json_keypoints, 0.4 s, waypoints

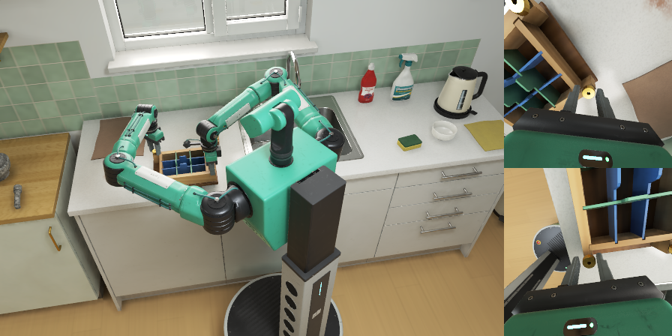R 456 29 82, -1 1 -100, 88 -48 -1, 32. L 715 157 85, -1 0 -100, 97 25 -1, 32. Base. Camera -728 727 1408, 57 -44 -70, -63 -78 -2
{"right": {"points": [456.7, 27.9, 202.0, 432.8, 41.1, 82.3, 478.7, 16.1, 81.7]}, "left": {"points": [715.3, 156.8, 205.1, 739.9, 163.2, 84.9, 689.3, 150.0, 85.2]}, "base": [0.0, 0.0, 0.000]}

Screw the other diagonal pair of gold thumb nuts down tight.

{"right": {"points": [457.4, 28.3, 201.8, 432.1, 38.6, 82.1, 480.3, 18.5, 81.5]}, "left": {"points": [714.0, 157.5, 204.6, 738.6, 166.0, 84.6, 689.7, 147.6, 84.6]}}
